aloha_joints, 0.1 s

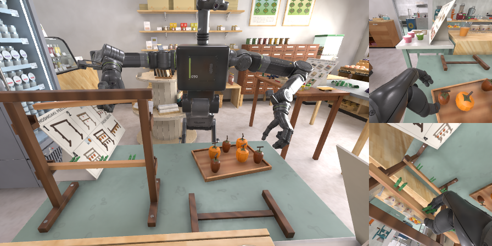R joints 97 66 -86 105 -111 49 34, 614 -296 341, 97 26 -1, -2 3 -100, 10, tips 15 33 124, 23 58 126, 7 58 125, -10 43 56, -22 42 51. L joints -8 81 -14 128 29 -35 100, 413 296 108, 23 -53 -81, -92 -40 0, 51, tips 15 -14 125, 23 -80 125, 6 -80 126, -10 -40 66, -21 -40 59. Torso joints 265. Base. Camera 1063 -20 491, -90 -7 -43, -8 100 -1
[-0.147, 1.408, -0.252, 2.227, 0.500, -0.607, 1.744, 0.53, 0.015, -0.014, 0.125, 0.023, -0.080, 0.125, 0.006, -0.080, 0.126, -0.010, -0.040, 0.066, -0.021, -0.040, 0.059, 1.696, 1.145, -1.504, 1.841, -1.946, 0.860, 0.598, 0.10, 0.015, 0.033, 0.124, 0.023, 0.058, 0.126, 0.007, 0.058, 0.125, -0.010, 0.043, 0.056, -0.022, 0.042, 0.051, 0.265, 0.000, 0.000, 0.000]

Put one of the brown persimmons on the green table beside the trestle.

[-0.032, 1.276, -0.344, 2.203, 0.500, -0.698, 1.635, 0.53, 0.015, -0.014, 0.125, 0.023, -0.080, 0.125, 0.006, -0.080, 0.126, -0.010, -0.040, 0.066, -0.021, -0.040, 0.059, 1.687, 1.067, -1.499, 1.733, -1.938, 0.849, 0.559, 0.00, 0.018, 0.061, 0.113, 0.021, 0.042, 0.119, 0.005, 0.045, 0.118, -0.010, 0.044, 0.055, -0.021, 0.042, 0.051, 0.265, 0.000, 0.000, 0.000]
